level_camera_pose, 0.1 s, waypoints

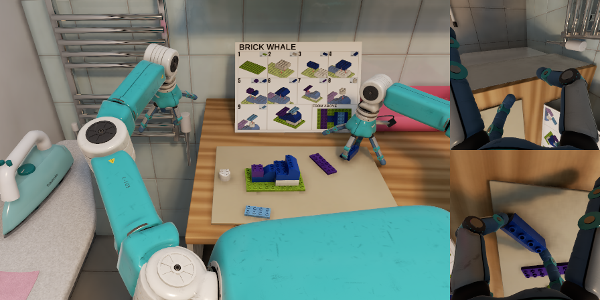R 378 641 900, -10 99 7, -66 -1 -76, 64, tips 0 -38 123, 97 0 108, 0 39 123, -96 0 108. L -172 528 928, -5 93 36, -65 -30 69, 46, tips 0 30 123, 96 0 108, 0 -30 123, -96 0 109. Base. Camera 667, -1 58 82, 100 1 0
R594660475490599507434499424064t500500500i500500500m500500500r500500500 L457632482495593536435470569046t500500500i500500500m500500500r500500500 B500500500

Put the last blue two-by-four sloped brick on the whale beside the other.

R595660475491599508434500425046t500504500m500496500 L457632482495593536435470570046i499500501
